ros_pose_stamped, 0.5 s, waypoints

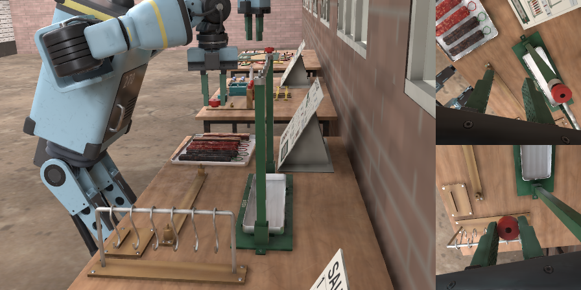R 440 -417 357, 0 1 -100, 99 11 0, 27. L 494 91 462, -1 2 -100, 70 -72 -1, 40. Base. Camera 617 -1490 576, -15 95 -29, 99 15 -4
right_pose: {position: {x: 0.4397, y: -0.4168, z: 0.3567}, orientation: {x: -0.669, y: -0.744, z: -0.002, w: 0.003}}
right_gripper: {position: 0.0269}
left_pose: {position: {x: 0.4940, y: 0.0913, z: 0.4616}, orientation: {x: -0.927, y: -0.375, z: 0.000, w: 0.008}}
left_gripper: {position: 0.0397}
base: {forward: 0.0000, left: 0.0000, turn_left: 0.000}

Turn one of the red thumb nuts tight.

right_pose: {position: {x: 0.5075, y: -0.4278, z: 0.4492}, orientation: {x: -0.525, y: -0.851, z: 0.000, w: 0.001}}
right_gripper: {position: 0.0000}
left_pose: {position: {x: 0.5399, y: 0.0145, z: 0.4735}, orientation: {x: -0.882, y: -0.471, z: -0.002, w: 0.005}}
base: {forward: 0.0000, left: -0.0001, turn_left: 0.000}
